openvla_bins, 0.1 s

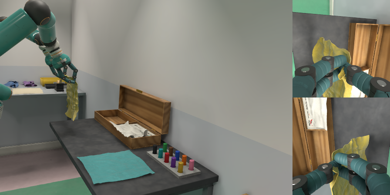R -383 -86 1377, 37 83 42, -79 52 -33, 0, tips 0 -9 144, 12 -1 145, -12 0 146. L -486 -125 1557, 38 83 40, 79 -52 32, 0, tips 0 5 146, 12 0 146, -12 -2 147. Base. Camera 508, 6 -98 -19

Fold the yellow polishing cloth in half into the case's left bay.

126 126 133 128 128 128 0 128 128 128 128 128 128 128 128 128 126 127 132 128 128 128 0 128 128 128 128 128 128 128 128 128 128 128 128
